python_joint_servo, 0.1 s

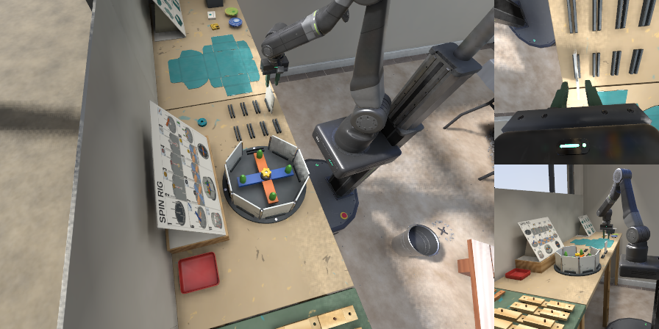R joints 46 31 99 0 50 -132, 305 -352 150, 0 0 -100, 100 -7 0, 32. Torso joints 522. Base. Camera 692 405 917, -17 -45 -88, -95 31 2
arm.servo_j([0.806, 0.547, 1.730, -0.006, 0.864, -2.299])
arm.gripper.move(0.032)
torso.move(0.522)
base.move(0.000, 0.000, 0.000)

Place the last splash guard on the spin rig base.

arm.servo_j([0.807, 0.554, 1.733, -0.006, 0.855, -2.300])
